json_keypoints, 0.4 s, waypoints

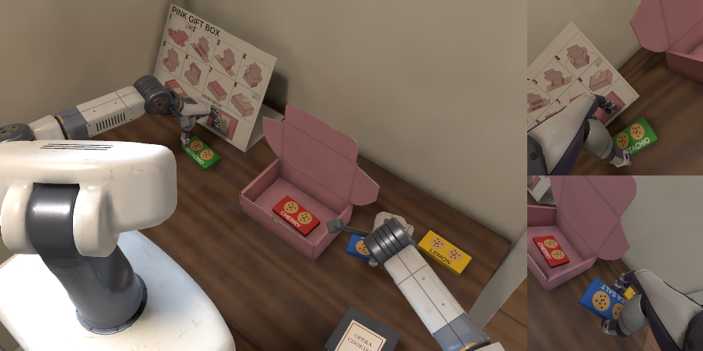R 553 -96 895, 0 1 -100, 93 37 0, 52, tips 15 12 124, 24 80 126, 6 79 125, -10 43 56, -22 42 50. L 556 462 848, 0 0 -100, -100 10 0, 85, tips 15 3 125, 24 -96 125, 6 -97 125, -10 -40 66, -22 -39 60. Base. Camera -14 -301 1866, 45 42 -79, 67 -74 -1
{"right": {"points": [553.3, -97.1, 1015.0, 519.8, -109.7, 894.9, 586.9, -83.2, 895.1], "thumb": [15.3, 12.5, 124.3], "index": [23.7, 79.8, 125.6], "middle": [6.3, 79.3, 125.3], "ring": [-10.0, 43.4, 55.5], "little": [-21.9, 42.0, 50.4]}, "left": {"points": [556.2, 462.3, 968.4, 503.5, 466.9, 848.6, 607.9, 456.6, 848.2], "thumb": [14.9, 3.4, 124.7], "index": [24.1, -96.4, 125.4], "middle": [6.4, -96.7, 125.3], "ring": [-10.3, -40.1, 66.2], "little": [-21.7, -38.6, 59.7]}, "base": [0.0, 0.0, 0.000]}

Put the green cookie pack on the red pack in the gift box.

{"right": {"points": [553.7, -97.2, 1015.0, 527.1, -107.1, 894.9, 580.3, -86.1, 895.1], "thumb": [15.1, 23.9, 123.3], "index": [22.7, 74.2, 124.7], "middle": [6.2, 72.4, 124.1], "ring": [-10.2, 43.6, 55.3], "little": [-21.5, 42.0, 50.4]}, "left": {"points": [555.6, 465.7, 940.4, 503.1, 470.9, 820.6, 607.2, 459.7, 820.2], "thumb": [15.0, 3.3, 124.7], "index": [24.0, -96.6, 125.4], "middle": [6.3, -96.6, 125.2], "ring": [-10.3, -40.1, 66.1], "little": [-21.4, -38.6, 59.8]}}
